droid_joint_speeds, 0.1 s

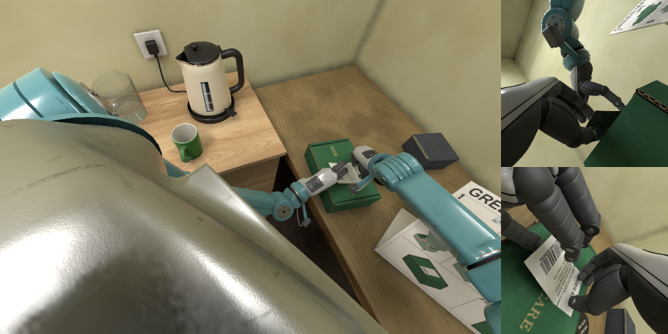R joints 61 7 -86 64 31 -42 19, 561 23 94, 26 -17 -95, 63 77 3, 30, tips 15 24 125, 21 68 125, 4 70 125. L joints 11 14 -51 73 59 47 -51, 494 65 114, 92 -11 -38, -35 24 -91, 19, tips 16 -27 124, 21 -61 125, 4 -61 125. Torso joints 418. Base. Head 45 60. Camera 82 47 658, 36 36 -86, 71 -71 0

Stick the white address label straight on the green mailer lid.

[0.00, 0.01, 0.00, 0.01, -0.01, -0.01, 0.01, 0.68, 0.000, 0.000, 0.000, 0.000, 0.000, 0.000, 0.000, 0.000, 0.000, -0.02, 0.02, 0.00, 0.02, -0.01, 0.01, 0.00, 0.84, -0.007, -0.017, 0.002, 0.000, 0.000, 0.000, 0.000, 0.000, 0.000, 0.000, 0.000, 0.000, 0.00, 0.00, 0.00]
